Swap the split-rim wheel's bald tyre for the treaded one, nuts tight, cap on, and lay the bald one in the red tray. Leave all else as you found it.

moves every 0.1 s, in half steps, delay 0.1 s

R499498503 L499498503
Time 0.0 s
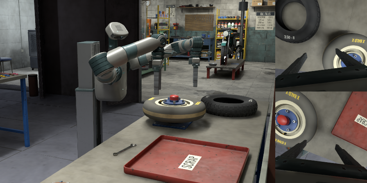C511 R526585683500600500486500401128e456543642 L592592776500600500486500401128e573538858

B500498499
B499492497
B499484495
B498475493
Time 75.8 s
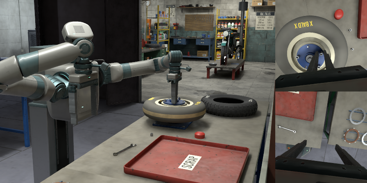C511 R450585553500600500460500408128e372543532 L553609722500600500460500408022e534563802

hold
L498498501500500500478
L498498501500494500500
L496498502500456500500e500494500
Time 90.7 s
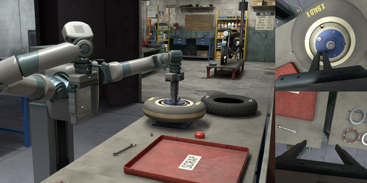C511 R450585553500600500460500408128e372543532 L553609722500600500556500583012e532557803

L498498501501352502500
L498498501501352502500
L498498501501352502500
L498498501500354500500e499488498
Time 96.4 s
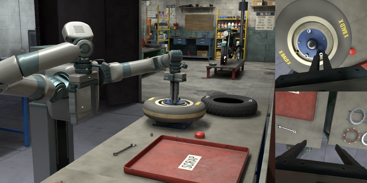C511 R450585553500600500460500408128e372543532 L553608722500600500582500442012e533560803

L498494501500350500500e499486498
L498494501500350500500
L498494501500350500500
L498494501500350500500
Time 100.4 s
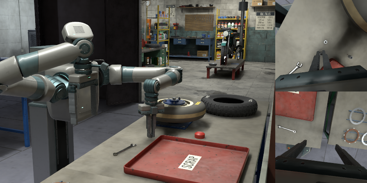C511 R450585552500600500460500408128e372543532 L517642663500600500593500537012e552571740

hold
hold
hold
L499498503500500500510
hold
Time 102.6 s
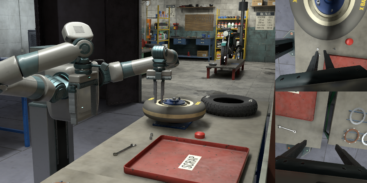C511 R450585553500600500460500408128e372543532 L529599684499600499598500481022e548551765

L571500635502538499500e449508638
L571498635502540499500
L571498635500540500500
L571500635500540500500
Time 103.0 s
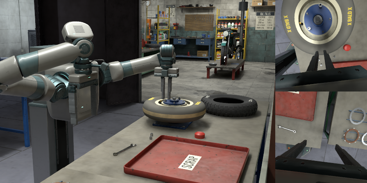C511 R450585553500600500460500408128e372543532 L541599705500600500592500461022e541552788

L572500634502540499500
L573500635502540499500
L571498635502540499500e442520581
L566506626501540497500
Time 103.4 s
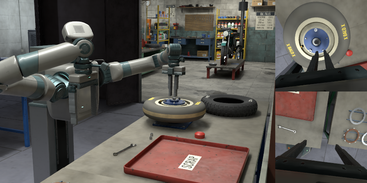C511 R450585553500600500460500408128e372543532 L552599726499600499581500442022e532558804

L554516607501540497500
L540530578501536497500
L523540545502532499500
L510544520502522499500
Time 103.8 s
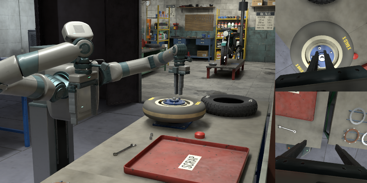C511 R450585553500600500460500408128e372543531 L562601743500600499567500426022e524561815

L503542505
L499532503
hold
hold
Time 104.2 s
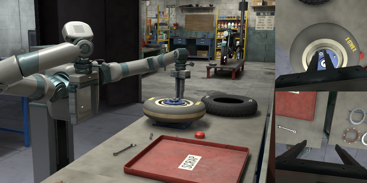C511 R450585553500600500460500408128e372543532 L563608746500600500560500420022e522564816

hold
hold
L498500501500502500478
L498498501500494500500
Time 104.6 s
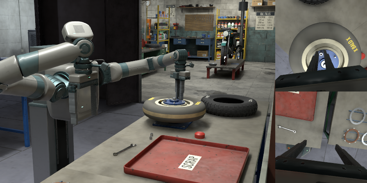C511 R450585553500600500460500408128e372543532 L563609746500600500560500420022e522564817

L498498501500456500500
L498498501500412500500
L498498501500376500500e500496500
L498498501500360500500
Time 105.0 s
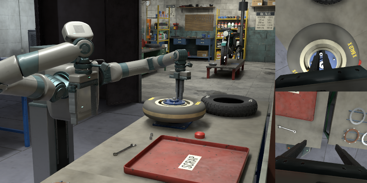C511 R450585553500600500460500408128e372543532 L563609746500600500579500438012e522564817

L498498501500354500500
L498498501500352500500
L498498501500350500500e498492501
L498498501500350500500
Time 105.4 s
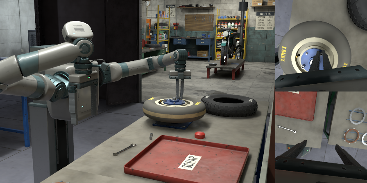C511 R450585553500600500460500408128e372542531 L563609746500600500600500502012e522564817

L498498501500350500500
L498498501500350500500
L500498500500350500500
L500498500500350500500
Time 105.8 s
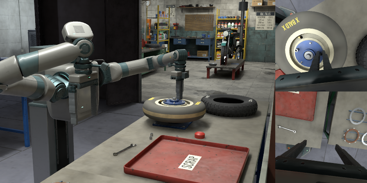C511 R450585553500600500460500408128e372543532 L563609746500600500559500581012e521563817

L500498500500352500500e503494496
L500498500500352500500
L498498501500350500500
L498498501500350500500
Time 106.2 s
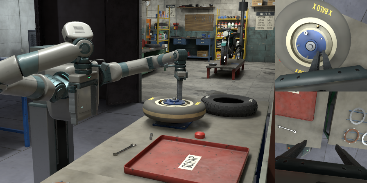C511 R450585553500600500460500408128e372543532 L563609746500600500482500598012e521562817

L498498501500350500500e500496500
L498498501500350500500
L498498501500350500500
L498498501498358501500
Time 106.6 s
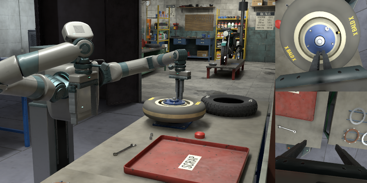C511 R450585553500600500460500408128e372543532 L563609746500600500416500554012e521562817

L498498501498396501500e498494501
hold
hold
L498498501500492500500
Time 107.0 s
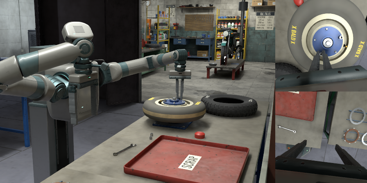C511 R450585553500600500460500408128e372543532 L563609746500600500400500505012e521561817

hold
hold
hold
L498498501500500500510
L498498501500508500500
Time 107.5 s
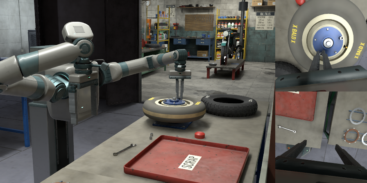C511 R450585553500600500460500408128e372543532 L563609746500600500400500501012e521561817

L498498501500546500500
L498500501500590500500
L498500501500624500500
L498498501500638500500
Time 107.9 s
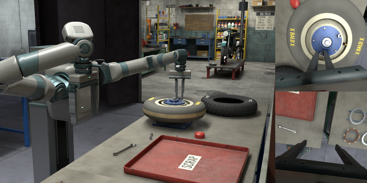C511 R450585553500600500460500408128e372543532 L563609746500600500402500520022e521561817

L500498500500644500500e502500499
L498498501500646500500
L498498501499646498500
L498498501499646498500
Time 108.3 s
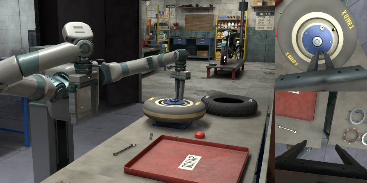C511 R450585553500600500460500408128e372543532 L563609746500600500443500582022e521562817

L498498501500648500500
L500498500500648500500e502500499
L498500501500648500500
L498500501500646500500
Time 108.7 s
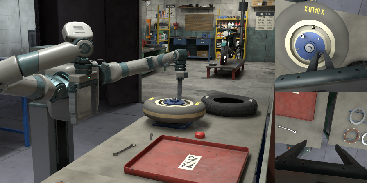C511 R450585553500600500460500408128e372543532 L563609746500600500520500598022e522563817

L498498501500646500500
L498498501500646500500
L500498500500648500500
L498498501500648500500e500498500
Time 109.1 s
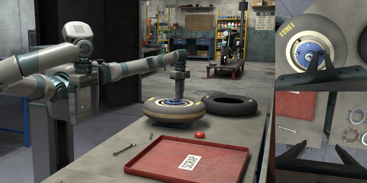C511 R450585553500600500460500408128e372543532 L563609746500600500584500554022e522563817

L498498501500648500500
L498498501499648498500
L498498501500646500500
L498498501500646500500
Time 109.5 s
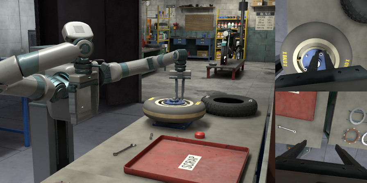C511 R450585553500600500460500408128e372543532 L563609746500600500597500477022e522563817

L498498501500646500500
L498498501500648500500
L498498501500648500500e502502499
L498500501500648500500
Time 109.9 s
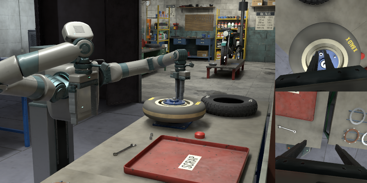C511 R450585553500600500460500408128e372543532 L563609746500600500551500414022e522564817

L498500501500646500500
L498500501500640500500
L498498501500604500500
L498498501500562500478
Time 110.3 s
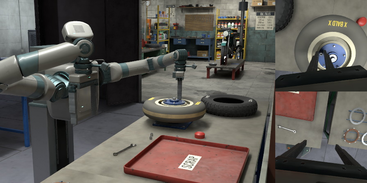C511 R450585553500600500460500408128e372543531 L563609746500600500484500401022e522565817

hold
L498498501499504498500
L498498501500460500500e498490501
L498498501500414500500
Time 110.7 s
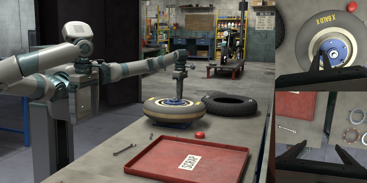C511 R450585553500600500460500408128e372543531 L563609746500600500450500413012e522565817

L498498501500378500500
L498498501500360500500
L498498501500354500500
L498498501500352500500
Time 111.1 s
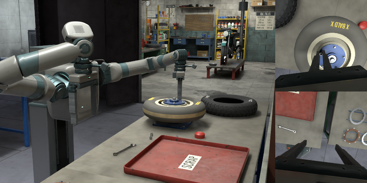C511 R450585553500600500460500408128e372543532 L563609746500600500502500400012e522564817

L498498501500352500500
L498498501500352500500e501490497
L498498501500352500500
L498498501500352500500
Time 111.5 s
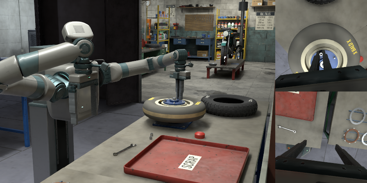C511 R450585553500600500460500408128e372543532 L563609746500600500573500432012e522564817

L498498501500352500500
L498498501500352500500
L498498501500354500500
L498498501500352500500e500494500
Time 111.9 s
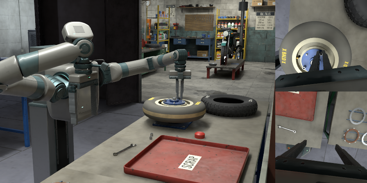C511 R450585553500600500460500408128e372543532 L563609746500600500600500506012e522563817

L500498500500352500500
L500498500500352500500
L500498500500352500500
L500498500500352500500
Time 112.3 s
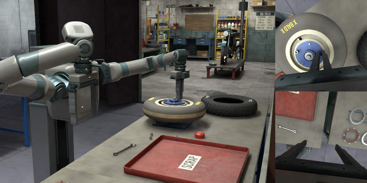C511 R450585553500600500460500408128e372543532 L563609746500600500565500576012e522563817

L500498500500352500500e500496500
L500498500500352500500
L500498500500352500500
L500498500500352500500
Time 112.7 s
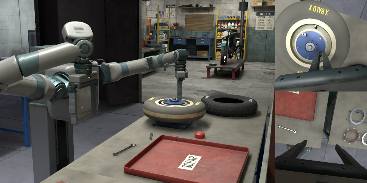C511 R450585553500600500460500408128e372543532 L563609746500600500490500600012e521562817

L498498501500352500500e498492501
L498498501500352500500
L498498501500352500500
L498498501500360500500
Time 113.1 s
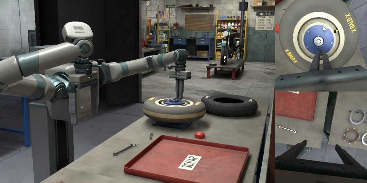C511 R450585553500600500460500408128e372543532 L563609746500600500421500562012e521561817

L498498501500398500500
L498498501500440500500
hold
hold
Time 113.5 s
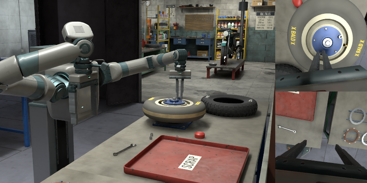C511 R450585553500600500460500408128e372543532 L563609746500600500400500505012e521561817

hold
hold
L498498501500502500510
L498498501500510500500
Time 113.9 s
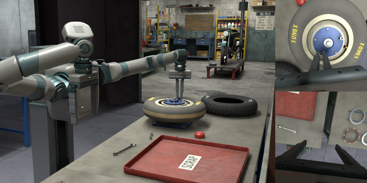C511 R450585553500600500460500408128e372543532 L563609746500600500400500501012e521561817

L498498501500546500500
L498498501500588500500
L498498501500622500500e503496496
L498500501500638500500
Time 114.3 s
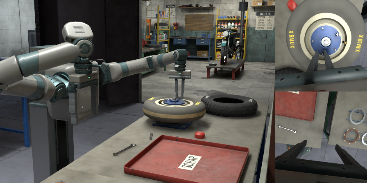C511 R450585553500600500460500408128e372543532 L563609746500600500404500528022e521562817

L500498500500644500500
L498498501499646498500
L498498501499648498500
L498500501499648498500
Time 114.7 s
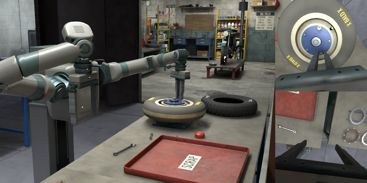C511 R450585553500600500460500408128e372543532 L563609746500600500452500587022e521562817

L498498501500648500500e502502499
L498498501500648500500
L498498501500646500500
L498498501500646500500
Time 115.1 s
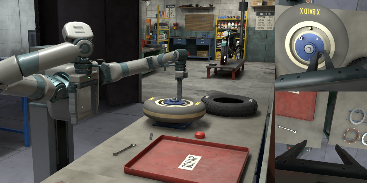C511 R450585553500600500460500408128e372543532 L563609746500600500530500596022e521562817

L498500501499646498500e500500500
L498498501499648498500
L498498501499648498500
L498498501500648500500
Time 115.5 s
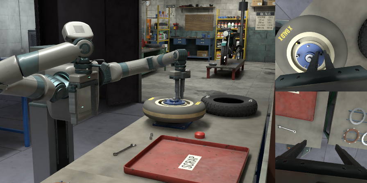C511 R450585553500600500460500408128e372543532 L563609746500600500589500545022e521563817

L498498501500646500500
L500500500500646500500
L498498501500646500500e503498496
L498498501500648500500
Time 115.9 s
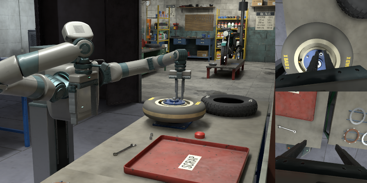C511 R450585553500600500460500408128e372543532 L563609746500600500595500468022e522564817

L498498501500648500500
L498498501499648498500
L498500501499648498500
L498498501499646498500
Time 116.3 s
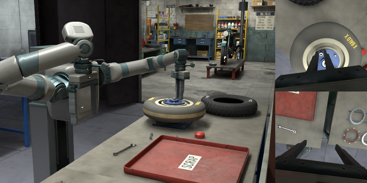C511 R450585553500600500460500408128e372543532 L563609746500600500551500414022e522564817

L498498501502646499500e504500495
L498498501502640499500
L498498501502604499500
L498500501500562500478
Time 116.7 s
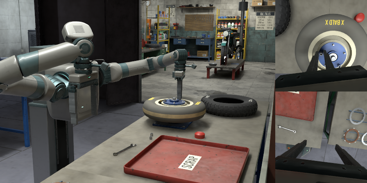C511 R450585553500600500460500408128e372543532 L563609746500600500466500406022e522564817

L498498501500528500500
L498498501500504500500
L498498501500460500500
L498498501500414500500
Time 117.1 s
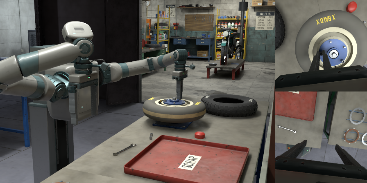C511 R450585553500600500460500408128e372543532 L563609746500600500451500413012e522565817

L498498501500378500500
L498498501500360500500e500496500
L498498501500354500500
L498498501500352500500
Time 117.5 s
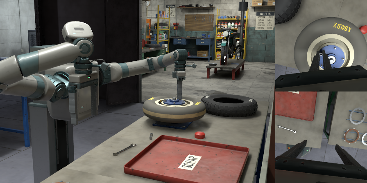C511 R450585553500600500460500408128e372543532 L563609746500600500502500400012e522565817

L498498501500352500500
L498498501500352500500e498490501
L498498501500352500500
L498498501500352500500
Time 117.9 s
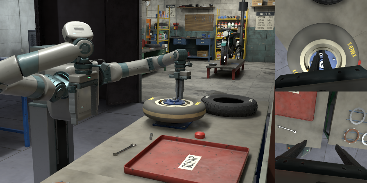C511 R450585553500600500460500408128e372543531 L563609746500600500580500440012e522564817

L498498501498352501500
L498498501498352501500
L498498501500352500500
L498498501500352500500
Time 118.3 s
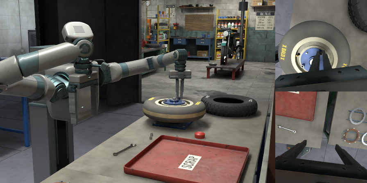C511 R450585553500600500460500408128e372543532 L563609746500600500599500516012e522563817

L498498501500352500500e500494500
L498498501500352500500
L498498501500352500500
L498498501500352500500
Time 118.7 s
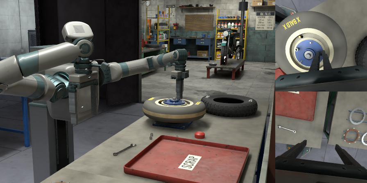C511 R450585553500600500460500408128e372543532 L563609746500600500565500576012e522563817

L498498501500352500500e501492497
L498498501500352500500
L498498501500352500500
L498498501500352500500
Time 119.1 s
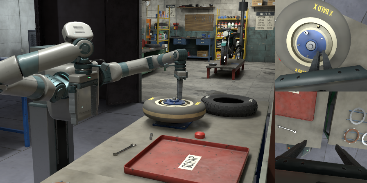C511 R450585553500600500460500408128e372543532 L563609746500600500480500598012e521562817

L498498501500354500500
L498498501500354500500
L498498501500352500500e503494496
L498498501500360500500
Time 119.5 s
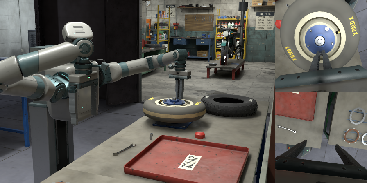C511 R450585553500600500460500408128e372543532 L563609746500600500416500554012e521562817

L498498501500396500500
hold
hold
hold
